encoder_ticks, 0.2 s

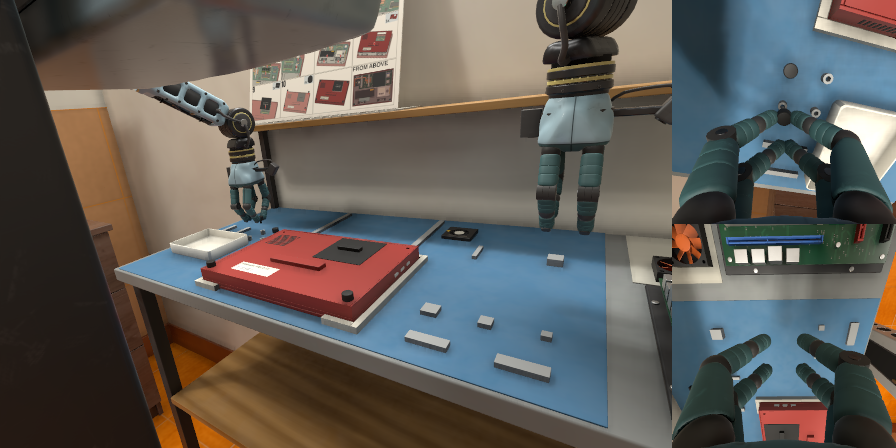R joints 100 61 -125 125 -102 65 65, 368 -227 927, 0 0 -100, -100 0 0, 26, tips 19 -21 131, 19 21 131, -19 21 131, -19 -21 131. L joints 80 66 -113 83 -90 58 -151, 455 428 850, 0 0 -100, -98 -21 0, 10, tips 18 13 130, 19 -13 131, -19 -4 131, -19 6 131. Torso joints 781. Base. Camera -114 -250 1073, 76 57 -30, 57 -81 -11
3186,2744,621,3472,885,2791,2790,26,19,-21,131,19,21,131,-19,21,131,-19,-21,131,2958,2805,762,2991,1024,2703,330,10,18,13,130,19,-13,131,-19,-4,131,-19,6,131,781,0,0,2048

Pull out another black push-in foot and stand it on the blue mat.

3186,2744,621,3471,885,2791,2790,26,19,-21,131,19,21,131,-19,21,131,-19,-21,131,2955,2800,763,2983,1026,2700,330,0,18,2,125,19,5,122,-19,14,120,-19,-13,120,781,0,0,2048
